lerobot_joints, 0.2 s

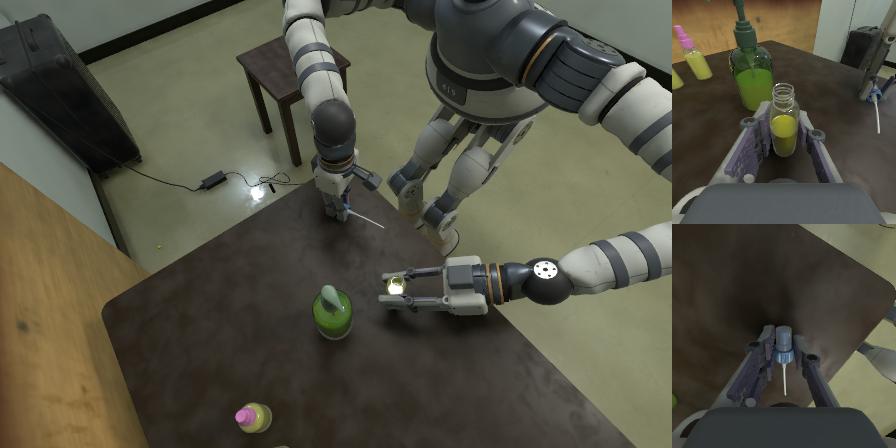R joints 133 -4 69 72 113 76 -45, 448 62 19, 0 0 -100, -91 -42 0, 22. L joints 135 87 51 113 -21 -14 -82, 491 277 50, 69 -62 -37, -67 -74 0, 30. Torso joints 349. Camera 668 406 632, -26 -44 -86, -81 59 -5
{"right_j1.pos": 132.8, "right_j2.pos": -3.6, "right_j3.pos": 69.4, "right_j4.pos": 72.0, "right_j5.pos": 112.9, "right_j6.pos": 75.6, "right_j7.pos": -45.1, "right_grip.pos": 18, "left_j1.pos": 134.9, "left_j2.pos": 86.7, "left_j3.pos": 51.0, "left_j4.pos": 112.7, "left_j5.pos": -20.5, "left_j6.pos": -14.4, "left_j7.pos": -82.0, "left_grip.pos": 25, "t1.pos": 349.3}

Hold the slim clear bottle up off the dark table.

{"right_j1.pos": 134.2, "right_j2.pos": -3.3, "right_j3.pos": 70.5, "right_j4.pos": 71.9, "right_j5.pos": 113.8, "right_j6.pos": 77.1, "right_j7.pos": -45.3, "right_grip.pos": 12, "left_j1.pos": 139.3, "left_j2.pos": 87.8, "left_j3.pos": 49.7, "left_j4.pos": 113.9, "left_j5.pos": -30.2, "left_j6.pos": -15.5, "left_j7.pos": -71.3, "left_grip.pos": 17, "t1.pos": 349.3}
